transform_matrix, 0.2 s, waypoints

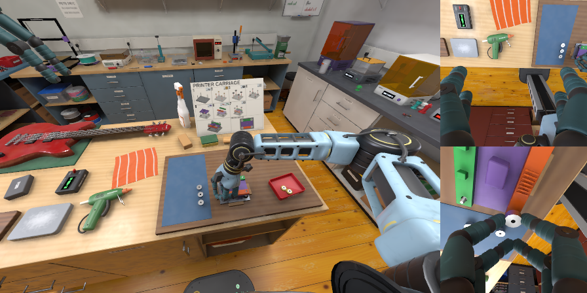R 382 -61 953, -9 27 -96, -95 -32 -1, 15, tips 19 -16 130, 19 15 130, -19 5 127, -19 -7 127. L 476 304 1351, 0 0 -100, 0 -100 0, 112, tips 19 66 131, 19 -66 131, -19 -66 131, -19 66 131. Base. Head -10 45. Camera 134 -14 1448, 69 -12 -71, -17 -98 0
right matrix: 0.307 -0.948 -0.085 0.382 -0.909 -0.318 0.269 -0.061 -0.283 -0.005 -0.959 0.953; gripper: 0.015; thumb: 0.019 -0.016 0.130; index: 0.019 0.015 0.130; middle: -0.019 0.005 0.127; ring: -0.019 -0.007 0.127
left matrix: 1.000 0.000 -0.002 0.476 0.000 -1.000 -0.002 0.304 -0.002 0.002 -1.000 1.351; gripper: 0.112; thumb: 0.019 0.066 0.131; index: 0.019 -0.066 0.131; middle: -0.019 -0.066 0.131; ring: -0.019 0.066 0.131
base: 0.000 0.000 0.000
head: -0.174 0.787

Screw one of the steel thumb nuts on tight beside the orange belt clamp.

right matrix: -0.310 -0.946 0.096 0.392 -0.905 0.324 0.274 -0.061 -0.290 -0.002 -0.957 0.953; gripper: 0.000; thumb: 0.019 -0.005 0.125; index: 0.019 -0.005 0.121; middle: -0.019 -0.005 0.122; ring: -0.019 0.003 0.122
left matrix: 1.000 0.000 -0.001 0.476 0.000 -1.000 -0.001 0.304 -0.001 0.001 -1.000 1.351
